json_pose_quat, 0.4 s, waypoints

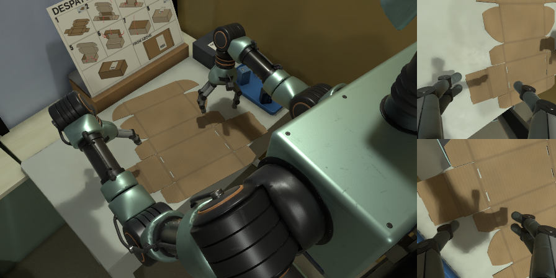R 566 -136 73, -13 21 -97, 37 92 15, 91, tips 0 -57 146, 12 51 147, -12 51 147. L 568 215 118, 6 -33 -94, -32 -90 29, 91, tips 0 57 146, 12 -51 147, -12 -51 147. Base. Camera -22 375 926, 47 -38 -80, -60 -80 3
{"right": {"position": [0.566, -0.136, 0.073], "rotation": [0.084, -0.183, -0.975, -0.091], "gripper": 0.091, "thumb": [0.000, -0.057, 0.146], "index": [0.012, 0.051, 0.147], "middle": [-0.012, 0.051, 0.147]}, "left": {"position": [0.568, 0.215, 0.118], "rotation": [0.160, 0.973, -0.155, 0.058], "gripper": 0.091, "thumb": [0.000, 0.057, 0.146], "index": [0.012, -0.051, 0.147], "middle": [-0.012, -0.051, 0.147]}, "base": [0.000, 0.000, 0.000]}

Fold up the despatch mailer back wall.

{"right": {"position": [0.544, -0.112, 0.070], "rotation": [0.142, -0.301, -0.930, -0.153], "gripper": 0.078, "thumb": [0.000, -0.052, 0.146], "index": [0.012, 0.045, 0.147], "middle": [-0.012, 0.045, 0.147]}, "left": {"position": [0.574, 0.165, 0.102], "rotation": [0.266, 0.925, -0.253, 0.096], "gripper": 0.078, "thumb": [0.000, 0.052, 0.146], "index": [0.012, -0.045, 0.147], "middle": [-0.012, -0.045, 0.147]}}
